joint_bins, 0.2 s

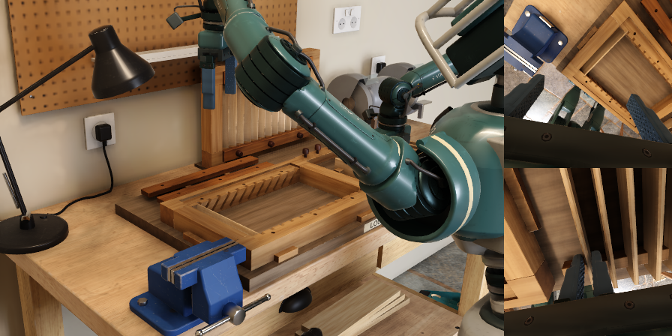R joints 128 44 -126 125 -71 70 -112, 361 -176 78, 0 0 -100, 1 -100 0, 12. L joints 152 46 -125 82 127 -109 59, 420 318 347, 0 0 -100, 50 -87 0, 110. Torso joints 354. Base. Camera -411 1038 621, 67 -65 -36, -69 -72 2

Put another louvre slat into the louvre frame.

128 128 128 128 128 128 128 0 128 128 128 128 128 128 128 255 128 128 128 128
